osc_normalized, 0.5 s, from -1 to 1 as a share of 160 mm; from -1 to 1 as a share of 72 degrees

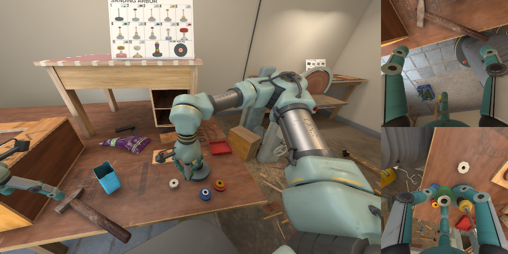R 379 -154 915, 0 -1 -100, 92 -39 1, 36, tips 0 -26 146, 22 13 146, -22 13 146. L 398 269 985, 0 0 -100, 0 -100 0, 142, tips 0 82 147, 71 -41 147, -71 -41 147. Base. Head -25 33. Camera 106 -37 1300, 76 -35 -55, -42 -91 0

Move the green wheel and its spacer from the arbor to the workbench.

[-0.001, 0.002, -0.626, 0.000, 0.000, 0.000, 0.70, 0.000, 0.000, 0.000, 0.001, -0.009, -0.004, 0.000, 0.000, 0.000, 0.000, 0.000, 0.000, 0.000, 0.000, 0.000, -1.00, 0.000, 0.000, 0.000, 0.000, 0.000, 0.000, 0.000, 0.000, 0.000, 0.000, 0.000, 0.000, 0.000, 0.000]
